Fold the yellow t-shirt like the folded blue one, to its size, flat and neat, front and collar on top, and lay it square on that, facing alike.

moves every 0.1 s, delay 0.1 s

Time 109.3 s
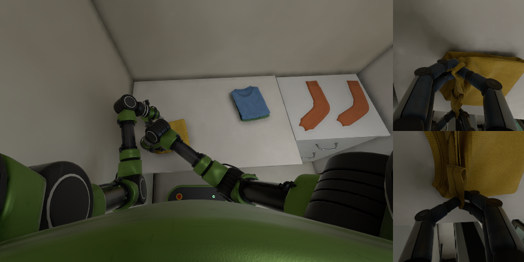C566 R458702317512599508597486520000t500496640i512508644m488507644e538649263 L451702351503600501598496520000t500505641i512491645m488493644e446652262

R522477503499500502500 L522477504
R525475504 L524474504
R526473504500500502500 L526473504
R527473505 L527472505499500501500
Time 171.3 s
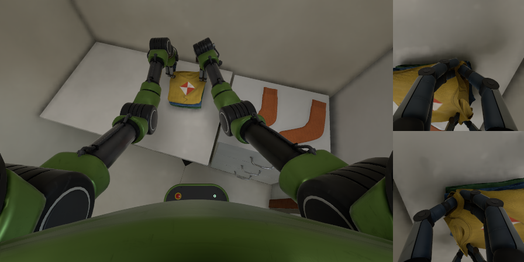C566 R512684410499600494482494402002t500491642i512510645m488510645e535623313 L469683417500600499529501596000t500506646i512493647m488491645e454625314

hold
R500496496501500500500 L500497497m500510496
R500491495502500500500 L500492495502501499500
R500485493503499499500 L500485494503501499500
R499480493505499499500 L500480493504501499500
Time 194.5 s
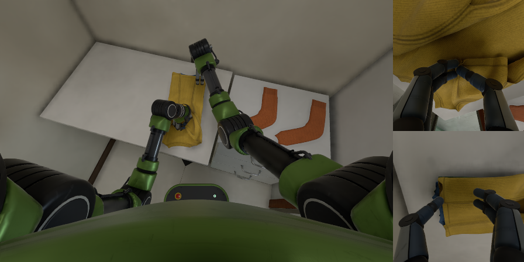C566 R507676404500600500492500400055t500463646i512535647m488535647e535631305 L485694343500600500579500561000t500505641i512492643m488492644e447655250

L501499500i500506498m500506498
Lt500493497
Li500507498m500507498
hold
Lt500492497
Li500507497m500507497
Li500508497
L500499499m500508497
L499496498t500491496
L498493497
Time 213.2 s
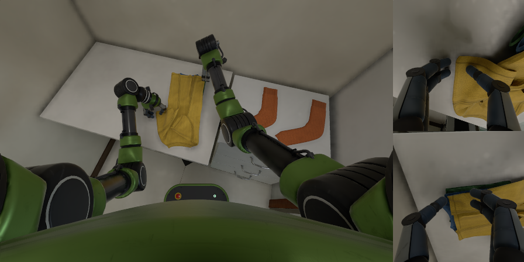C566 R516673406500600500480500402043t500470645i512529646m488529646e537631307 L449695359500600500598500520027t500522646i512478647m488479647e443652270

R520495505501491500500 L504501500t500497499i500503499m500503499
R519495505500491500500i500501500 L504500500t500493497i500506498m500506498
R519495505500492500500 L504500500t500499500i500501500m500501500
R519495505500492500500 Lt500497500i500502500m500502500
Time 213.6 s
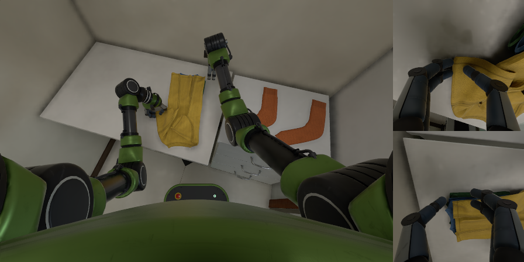C566 R523672408500600500491500400044t500469645i512530646m488530646e541631307 L450695360500600501598500520014t500515644i512484645m488484645e443652271

R518495504500492500500 L503499500t500493498i500506499m500506499
R516495504500493500500t500499500i500501500m500501500 L503499499t500486494i500512496m500512496
R512496503500495501500 L503499499i500511496m500511496
R510497502500496500500 Lt500491496i500508497m500508497
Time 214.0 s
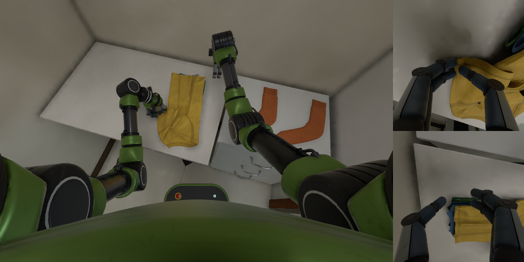C566 R528670410500600500499500400045t500468645i512531646m488530646e544631308 L451695360500600500598500520000t500505640i512492643m488492643e443652271

Lt500495499i500505499m500505499
Lm500505499
Lt500494498m500506498
Lt500493497i500506498m500507498
hold
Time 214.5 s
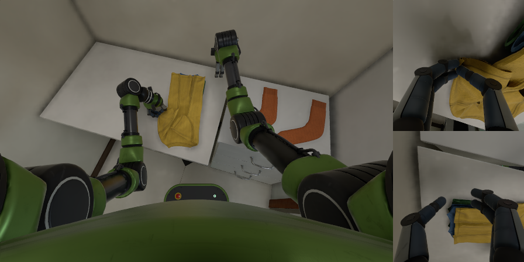C566 R530670410500600500501500400046t500468645i512531646m488531646e545631309 L451695360500600501598500520000t500504641i512493644m488494644e443652271

hold
Lt500492497i500507498m500507497
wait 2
L501496498500501501500i500507497m500508497
L501493497500502502500t500492496i500508497
L503487495500503503500
L504483493500504504500t500491496
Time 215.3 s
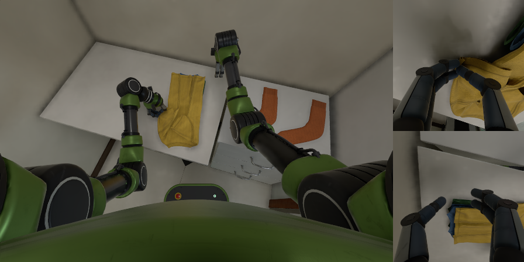C566 R530670410500600500501500400046t500468645i512531646m488531646e545631309 L451693359499600501598501518000t500504642i512494644m488494644e443652271

L506478491500505505500
L508475489500506505500
L510474487500507506500m500509497
L512474485501507506500i500508496
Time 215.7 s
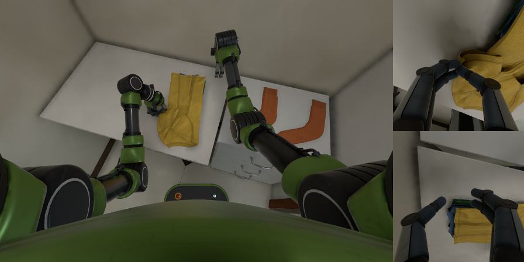C566 R530670410500600500501500400046t500468645i512531646m488531646e545631309 L453686356493600501599507512000t500504642i512494645m488494645e445652270

L515475483501507506500m500509496
L517476482500507506500t500490496
L519479482500508506500i500509497
L521483482500508507500t500490495
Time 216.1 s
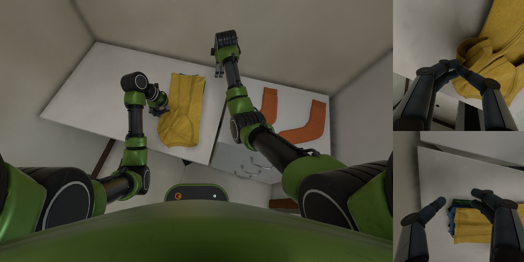C566 R530670410500600500501500400046t500468645i512531646m488531646e545631309 L458679351486599503599514504000t500504642i512494645m488494645e446653268

L523487482500507506500m500509496
L525491481500507506500t500490495i500510496m500510496
L527493481500507506500
L528495481500507506500
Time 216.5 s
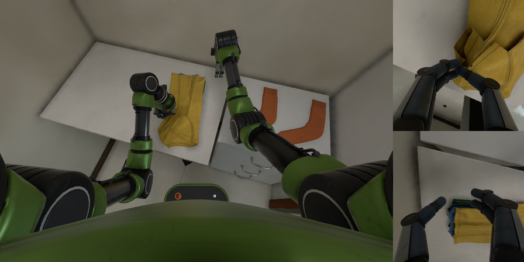C566 R530670410500600500501500400046t500468645i512531646m488531646e545631309 L465675345480598505598521496000t500504643i512494645m488494645e449653266

L529497483500507506500t500489495
L529499485500507506500
L528504487500508506500
L527510488500508506500t500489494i500510495
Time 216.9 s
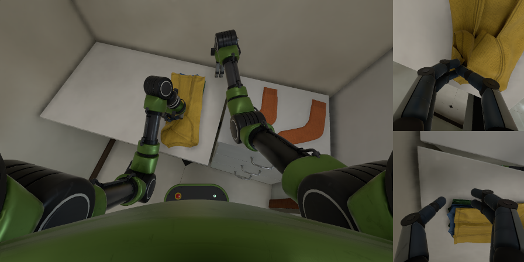C566 R530670410500600500501500400046t500468645i512531646m488531646e545631309 L474675341473596507595527488000t500504643i512494645m488494645e451654264

L526516489500508506500m500511495
L525519489500507506500
L524521490500507506500
L523521491500507506500
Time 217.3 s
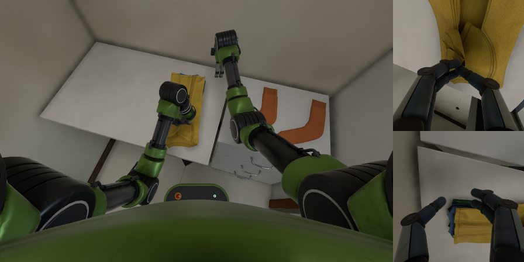C566 R530670410500600500501500400046t500468645i512531646m488531646e545630309 L482681337467594509592534480000t500503643i512495645m488495645e453654262

L521520493501507505500
L518518494501506505500
L513515495501505504500
L510511497
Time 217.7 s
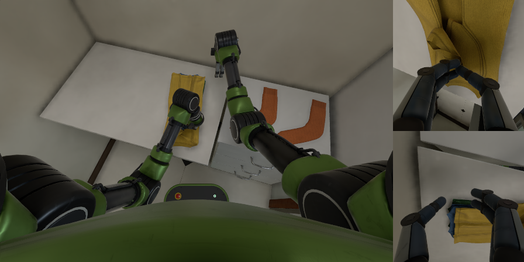C566 R530670410500600500501500400046t500468645i512531646m488531646e545630309 L488687336462592512588540474000t500503643i512495645m488495645e454654261

L506506498500502501500
hold
L501501499500501500500
hold
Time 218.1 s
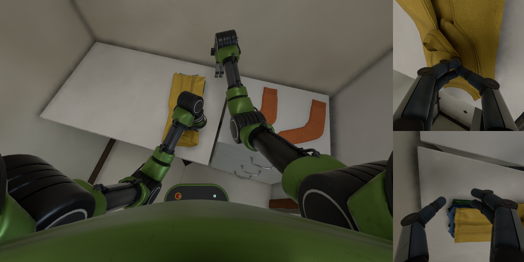C566 R530670410500600500501500400046t500468645i512531646m488531646e545630309 L490688336461591513587541473000t500503643i512495645m488495645e455654261

hold
hold
L500499499
hold
hold
L500499498
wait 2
L500499499
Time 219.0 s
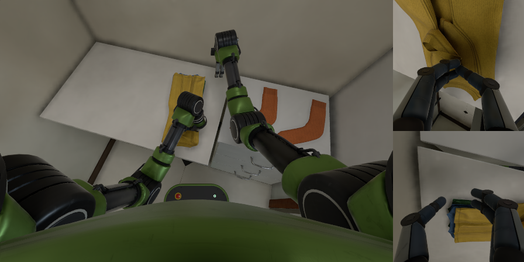C566 R530670410500600500501500400046t500468645i512531646m488531646e545631309 L490688335461591513587541473000t500503643i512495645m488495645e454654261

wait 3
L501500500500502501500
L502501500501505501500
L503502501501509502500
L504503501501513502500
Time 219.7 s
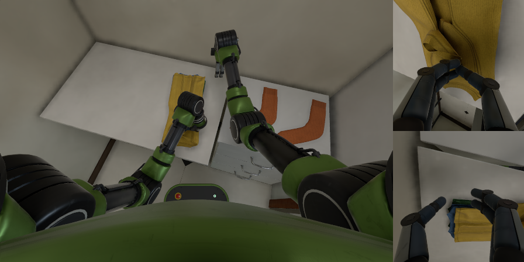C566 R530670410500600500501500400046t500468645i512531646m488531646e545631309 L490689336461591514586541470000t500503643i512495645m488495645e455654261

L504504502501514503500
L505504502502515503500
L505504503502515503500
L505504502501515503500
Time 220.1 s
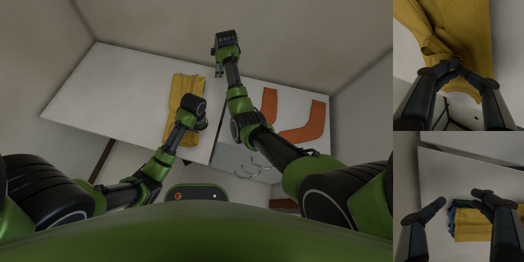C566 R530670410500600500501500400046t500468645i512531646m488531646e545631309 L491690337461590522579545458000t500503643i512495645m488495645e455654261

L504504502501513502500
L504503501501511502500
hold
hold
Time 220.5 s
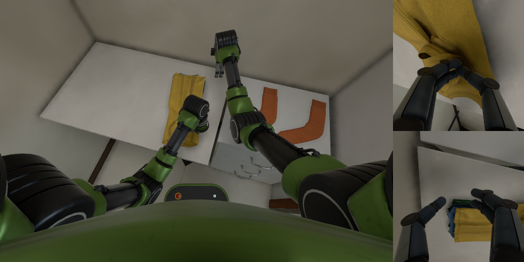C566 R530670410500600500501500400046t500468645i512531646m488531646e545630309 L493691338462588528572547449000t500503643i512495645m488495645e456654261

hold
hold
L500499500499498498500
L500499500497495495500t500494497i500506497m500506497
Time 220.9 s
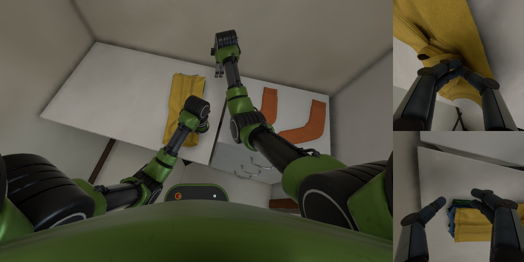C566 R530670410500600500501500400046t500468645i512531646m488531646e545630309 L493691338462588529570547447000t500503643i512495645m488495645e456654261

L501499499496493494500t500504501i500497500m500498500
L501499499496492493500t500509503i500494501m500494501
L501499498496492493500t500515503i500488501m500488501
L501499498496491493500t500509502i500493501m500493501
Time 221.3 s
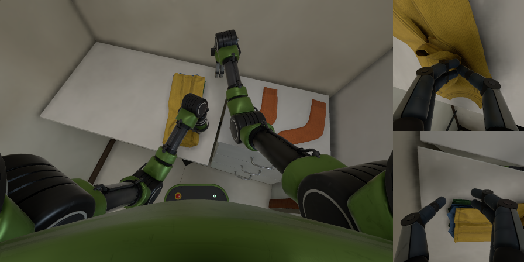C566 R530670410500600500501500400046t500468645i512531646m488531646e545630309 L494691338466591523577540450001t500509644i512491646m488491646e455654262

L503499497496489492500t500507501i500493501m500493501
L506499495496487492500t500504500m500496500
L508498493496486491500t500503500m500497500
L508497493496486492500
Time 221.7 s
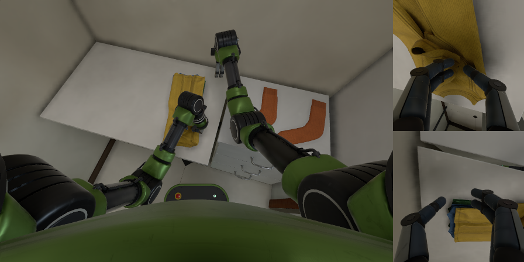C566 R530670410500600500501500400046t500468645i512531646m488531646e545631309 L495691337471594516584533457018t500518646i512483647m488483647e455654262

L506493494497487493500
L504487496498489495500
L503478497499488495500
L501470498500486495500
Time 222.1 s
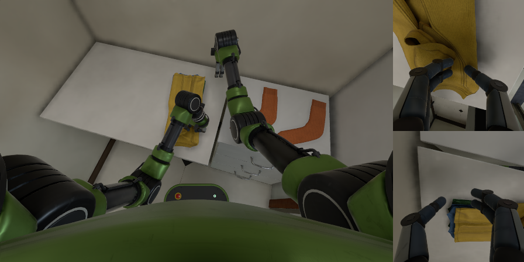C566 R530670410500600500501500400046t500468645i512531646m488531646e545631309 L497689335478597508592524470020t500519646i512482647m488482647e454654262

L496467500500484494500
L489468502500483493500
L479470506500482493500
L470472509500481493500
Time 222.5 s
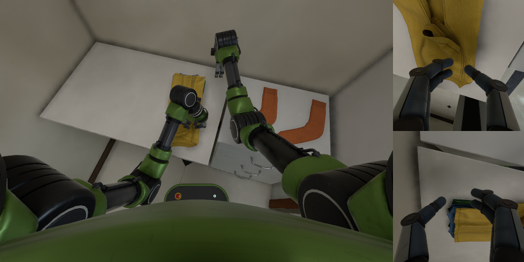C566 R530670410500600500501500400046t500468645i512531646m488531646e545631309 L496679335483599504598517487020t500519646i512482647m488482647e453654263

L463477512500481494500
L459483513501481494500
L458490513501481494500
L459495513500481494500
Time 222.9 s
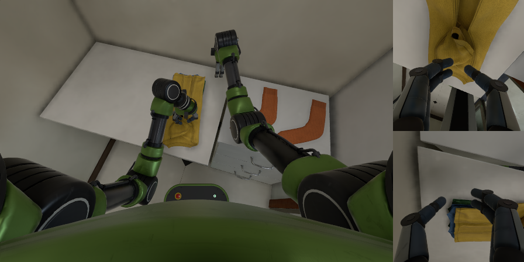C566 R530670410500600500501500400046t500468645i512531646m488531646e545631309 L486672339489599502599511505020t500519646i512482647m488482647e451654263

L461499512500482494500
L463501512500483494500
L469502510501486495500
L476503507501489496500
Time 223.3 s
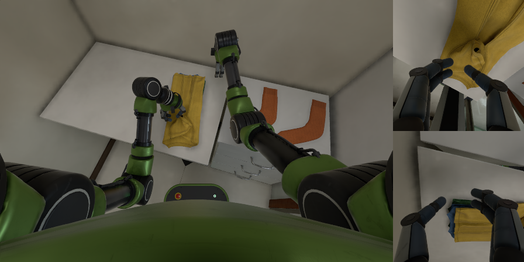C566 R530670410500600500501500400046t500468645i512531646m488531646e545631309 L472672343497600500596502527020t500519646i512482647m488482647e447654262

L486502504
hold
hold
hold
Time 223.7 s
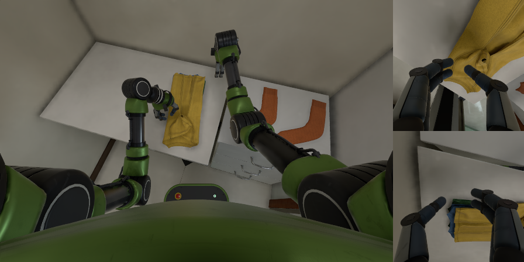C566 R530670410500600500501500400046t500468645i512531646m488531646e545631309 L468672345500600501594500534020t500519646i512482647m488482647e447654261

hold
L501502499500499500500
L502505499t500499500m500501500
L504510500
L505513500500498500500i500501500
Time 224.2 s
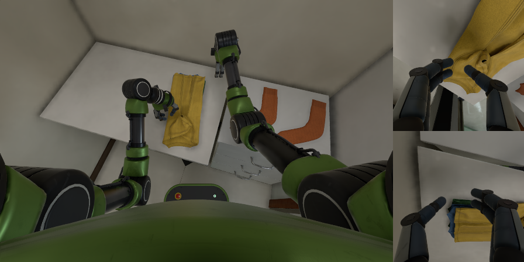C566 R530670410500600500501500400046t500468645i512531646m488531646e545631309 L468674345500600501594500535019t500519646i512482647m488483647e447654260

L508516501t500499500
L510518502500497500500
L511519503500497500500t500499500i500501500m500501500
L513519504500497500500
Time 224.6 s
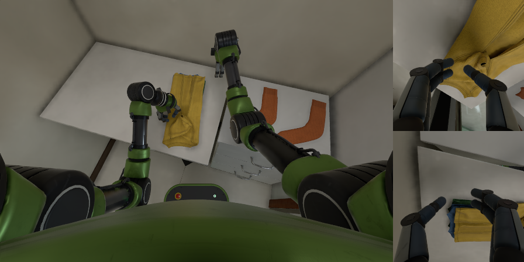C566 R530670410500600500501500400046t500468645i512531646m488531646e545631309 L471680346500600500593500538018t500518646i512483647m488483647e447655259

L515517505500497500500t500499500i500501500m500501500
L517515507501497500500
L518511508501497500500t500495498i500503499m500503499
L519509508501497500500t500498500i500502500m500502500
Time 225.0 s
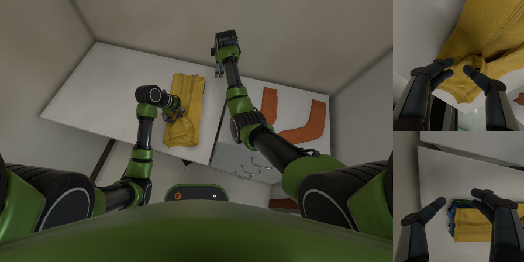C566 R530670410500600500501500400046t500468645i512531646m488531646e545631309 L476685348500600500591500541015t500516645i512484647m488484646e448655259

L521506508500497500500t500496499i500503499m500503499
L522505509500497500500t500500501i500501500m500501500
L522505509500497500500
L521507508501497500500i500499500m500499500
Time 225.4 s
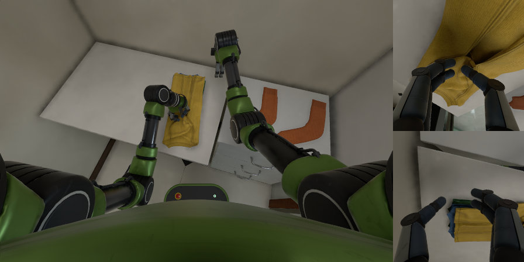C566 R530670410500600500501500400046t500468645i512531646m488531646e545631309 L482687351500600500590500544010t500514645i512487646m488486646e449654261

L519507507501497500500i500500501m500501500
L517507507501497500500
L513506505
L510504503i500501500
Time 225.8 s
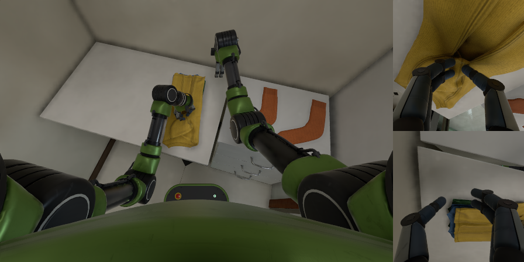C566 R530670410500600500501500400046t500468645i512531646m488531646e545631309 L488690354499600500588500547011t500514646i512486647m488487646e451654264

L507498502
L505492502500501499500t500501500i500500499m500499501
L504485504500503500500
L504481506500505500500i500499500
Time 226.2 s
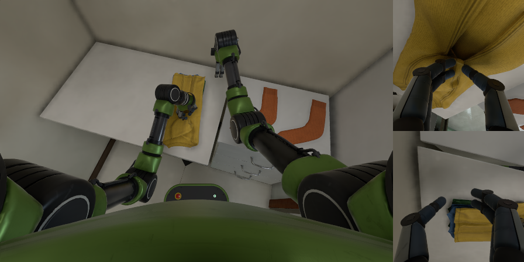C566 R530670410500600500501500400046t500468645i512531646m488531646e545631309 L490688355500600501589500546012t500515646i512487646m488486647e451653265

L503484505
hold
hold
hold
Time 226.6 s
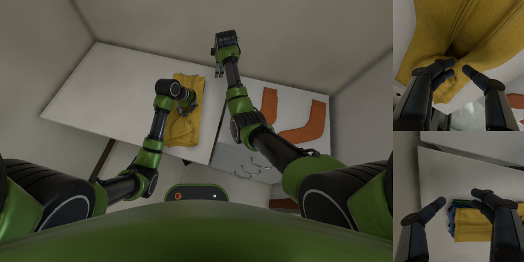C566 R530670410500600500501500400046t500468645i512531646m488531646e545631309 L491684356500600501590500543012t500515646i512486647m488486647e452653268

hold
L500499499
L500498500t500501500i500499500m500499500
L498491507500503500500
L496482515500506500500t500501500
L492477524500508500500i500499500m500499500
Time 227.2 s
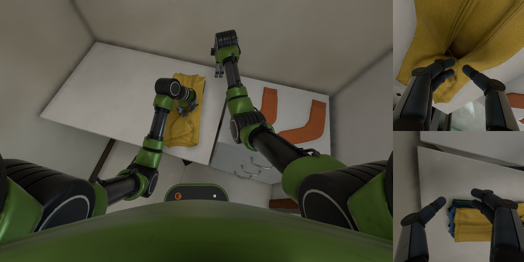C566 R530670410500600500501500400046t500468645i512531646m488531646e545631309 L490683357500600501591500542014t500516646i512485647m488485647e453652271

L489475531500508500500t500502500i500498500m500498500
L485477536500509500500
L483480538500509500500i500498500m500498500
L483485539500509500500
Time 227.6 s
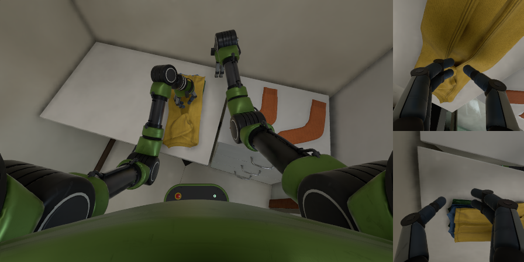C566 R530670410500600500501500400046t500468645i512531646m488531646e545631309 L487676367500600500594500533017t500518646i512484647m488484647e453648283

L484489539500509500500t500502500i500498500m500498500
L486493539500509500500
L487496538500509500500i500498500m500498500
L489498538500509500500
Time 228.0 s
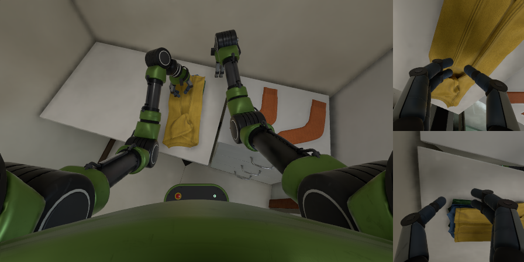C566 R530670410500600500501500400046t500468645i512531646m488531646e545631308 L482673379500600500597500525020t500519646i512482647m488482647e453643292

L490500538501509500500t500502500m500498500
L490501539501509500500i500499500
L491503539501509500500i500499500
L492504536501508500500i500499500
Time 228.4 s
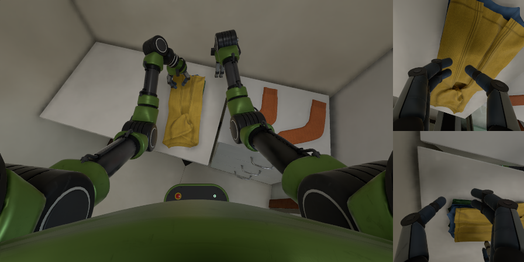C566 R530670410500600500501500400046t500468645i512531646m488531646e545631308 L479673393500600500599500513024t500521646i512480647m488480647e452632307

L493505532501507500500
L495504526501505500500
L497503519501504500500
L498502511
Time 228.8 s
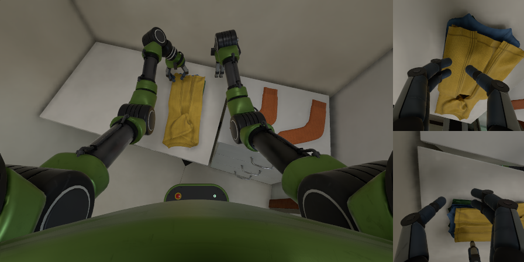C566 R530670410500600500501500400046t500468645i512531646m488531646e545631308 L477675403500600500600500506025t500522646i512480647m488480647e452623316

hold
hold
L500499499500500500500
hold
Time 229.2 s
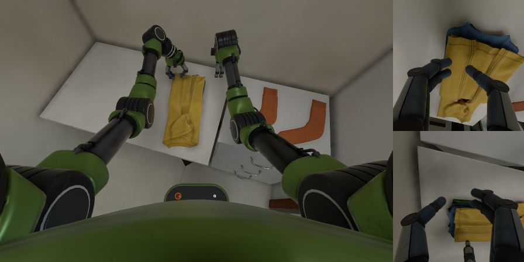C566 R530670410500600500501500400046t500468645i512531646m488531646e545631308 L476676405500600501600500504025t500522646i512480647m488480647e452621318

hold
R498499499500500501500 L500498500500497500500t500501500i500499500m500499500
R495499499 L500497501499494500500
R491499500499501501500t500504500i500497500m500497500 L499496503499489500500
R488499500499501502500t500500501i500500501m500500501 L498495505498484500500t500501500i500499500m500499500
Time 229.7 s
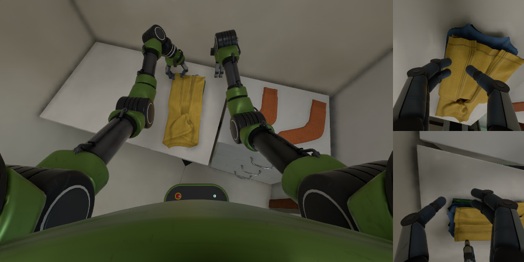C566 R528670410500600500500500400045t500469645i512531646m488530646e544630308 L476675406500600500600500510027t500522646i512479647m488479647e452621318

R486500500499501502500t500504500i500497500m500497500 L497495506498481500500
R485501500499501502500t500501500i500499500m500499500 L497495507498480500500t500501500i500499500m500499500
R485502500499501502500t500500499 L498496506498480500500
R485501500499502502500t500499500 L499497506498480500500t500501500i500498500m500499500
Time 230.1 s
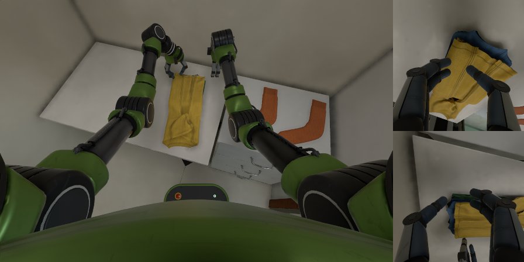C566 R524671410497600498499498400041t500471645i512529647m488529647e543629310 L475674408500600497595501531028t500523646i512478647m488478647e452621318

R485502500498502502500 L499498506498479500500
R485502500t500501500i500499500m500499500 L499498506498479500500t500501499m500498499
R485502499498501502500t500501500 L499498505498479500500
R486503499499501502500 L500498505498480500500t500501500
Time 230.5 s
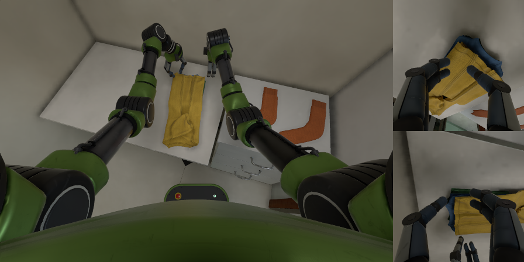C566 R519671410496600496498496400041t500470645i512529647m488528647e541627311 L475674410501600495587502549030t500524645i512476647m488477647e452621318

R486503499499501502500 L500499505498480500500m500499500
R486503499499501502500 L501499505498480501500t500501500i500499499
R486503500499501502500t500504499i500497499m500497499 L501501504498479500500t500501500
R486504500499502502500t500501500i500499500m500499500 L501502504497479500500i500498500m500499500
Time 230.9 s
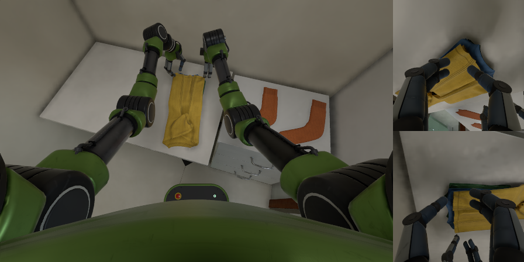C566 R515673410493600495497495400040t500471645i512528647m488528647e539626312 L475674412502600492574504567032t500525645i512476647m488476646e453621318

R487506499498502502500t500504499i500497499m500497499 L500503504497479500500t500501500
R487507498t500499500i500501500m500501500 L500504504498480500500t500501500m500498500
R488507499499501502500t500503500i500498500m500498500 L500505504498480501500t500501500m500499500
R488507499499501502500t500499501i500500501m500500501 L501506504498480501500
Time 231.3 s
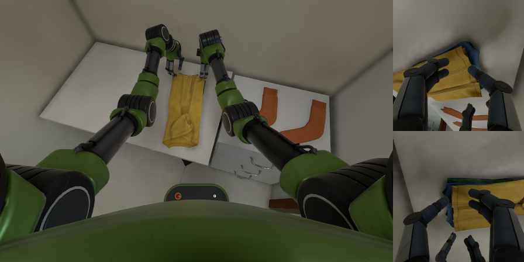C566 R510675411491599493495493400036t500473645i512526646m488526646e537624313 L475675414505599489554506584035t500526645i512475647m488474646e454620319

R490506499499501502500 L501505503498483501500
R492506498 L501504502499487500500
R495506498 L501505501500492500500
R498508498 L500507499
